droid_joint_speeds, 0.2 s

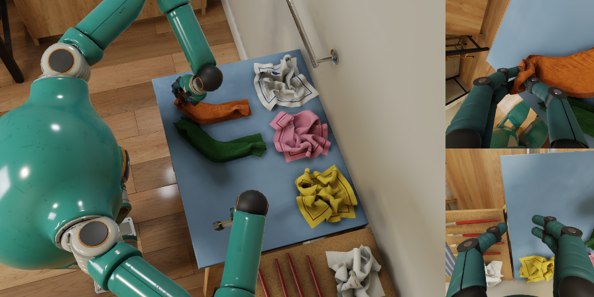R joints 113 84 -84 123 99 -80 -27, 429 -237 880, -1 0 -100, -1 100 0, 40, tips 0 -29 145, 12 28 147, -12 28 147. L joints 118 65 -105 118 -80 88 18, 381 253 807, -26 38 -89, 51 -72 -46, 0, tips 0 9 145, 12 -8 146, -12 -6 147. Torso joints 390. Base. Camera 228 -532 2180, 15 38 -91, 96 -27 5

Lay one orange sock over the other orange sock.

[0.03, 0.02, 0.02, 0.01, 0.02, -0.03, 0.00, 0.68, 0.000, 0.000, 0.000, 0.000, 0.000, 0.000, 0.000, 0.000, 0.000, 0.10, -0.57, -0.19, -0.49, 0.30, 0.35, 0.02, 1.00, 0.000, 0.000, 0.000, 0.000, 0.000, 0.000, 0.000, 0.000, 0.000, -0.010, 0.000, 0.000, 0.00]
